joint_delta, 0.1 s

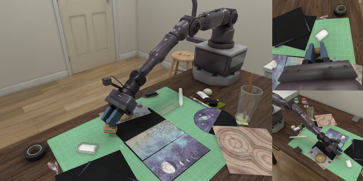R joints -3 83 -4 41 -84 -9 -97, 715 42 79, 82 15 -55, 17 -98 0, 17. Camera 954 505 496, -53 -68 -51, -78 62 -2

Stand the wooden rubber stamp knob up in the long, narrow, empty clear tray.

R511423501622538435405483
